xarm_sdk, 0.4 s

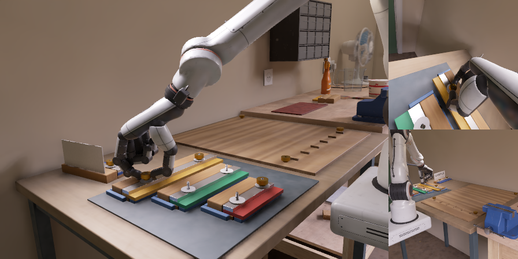R 525 426 32, -1 0 -100, 87 50 -1, 7, tips 23 46 154, 26 85 156, 9 63 99, -14 59 88, -31 58 79. Camera -38 858 317, 67 -71 -24, -73 -68 -4
arm.set_servo_cartesian([524.8, 425.8, 32.4, -179.6, -0.4, 119.7])
arm.set_gripper_position(43)
arm.move_thumb(22.9, 46.2, 154.4)
arm.move_index(26.4, 85.3, 156.0)
arm.move_middle(8.9, 63.5, 98.8)
arm.move_ring(-13.7, 59.1, 87.9)
arm.move_little(-30.6, 58.0, 79.4)

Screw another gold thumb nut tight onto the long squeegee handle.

arm.set_servo_cartesian([523.9, 426.8, 32.7, -179.6, -0.3, 119.7])
arm.set_gripper_position(87)
arm.move_thumb(23.0, 41.5, 153.6)
arm.move_index(27.3, 89.6, 155.4)
arm.move_middle(8.9, 63.5, 98.1)
arm.move_ring(-13.7, 59.1, 88.1)
arm.move_little(-30.3, 58.0, 79.4)
